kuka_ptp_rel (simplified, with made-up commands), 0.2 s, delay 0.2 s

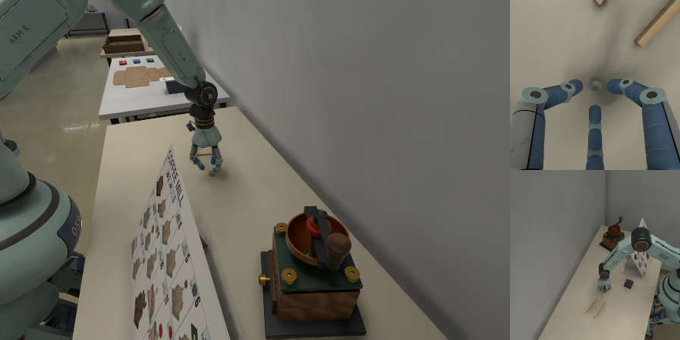R joints -17 41 104 -5 28 27, 450 147 804, 0 0 -100, 100 -10 0, 37, tips 0 -26 147, 23 13 147, -23 13 147. Torso joints 277. Base. Camera 319 -600 1303, 30 76 -57, 93 -37 -1

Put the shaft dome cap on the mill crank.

PTP_REL {A1 0.16, A2 1.74, A3 -0.21, A4 -0.27, A5 -1.58, A6 0.15}
GRIP(37.1)
